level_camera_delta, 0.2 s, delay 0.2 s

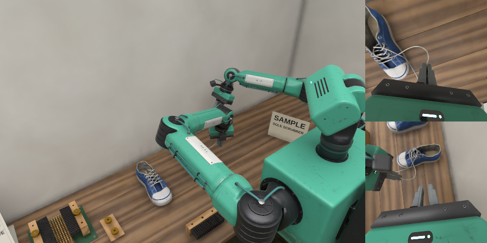R 139 859 1246, -39 88 -27, -58 -1 81, 14. L 150 953 1109, -1 98 18, 99 -1 11, 2. Base. Camera 1073, -2 59 81, 100 3 0

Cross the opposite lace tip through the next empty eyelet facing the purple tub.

R583456532494500507508 L532531486495466499498 B500500500
